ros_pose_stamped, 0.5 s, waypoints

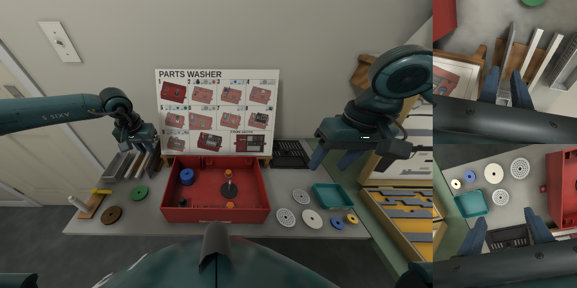R 340 -269 205, 0 -2 -100, 2 100 -2, 59. L 490 252 102, 16 -1 -99, 1 100 -1, 20. Base. Head 0 42. Camera 113 0 477, 74 0 -67, 0 -100 0
right_pose: {position: {x: 0.3396, y: -0.2690, z: 0.2047}, orientation: {x: 0.011, y: 1.000, z: -0.008, w: 0.003}}
right_gripper: {position: 0.0589}
left_pose: {position: {x: 0.4901, y: 0.2518, z: 0.1018}, orientation: {x: 0.006, y: 0.997, z: -0.004, w: 0.083}}
left_gripper: {position: 0.0195}
base: {forward: 0.0000, left: 0.0000, turn_left: 0.000}
head: {pan: 0.000, tilt: 0.734}

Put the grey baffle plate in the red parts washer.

right_pose: {position: {x: 0.3397, y: -0.2691, z: 0.2049}, orientation: {x: 0.011, y: 1.000, z: -0.008, w: 0.003}}
left_pose: {position: {x: 0.4904, y: 0.2518, z: 0.0649}, orientation: {x: 0.007, y: 0.996, z: -0.003, w: 0.089}}
base: {forward: -0.0002, left: 0.0001, turn_left: 0.000}
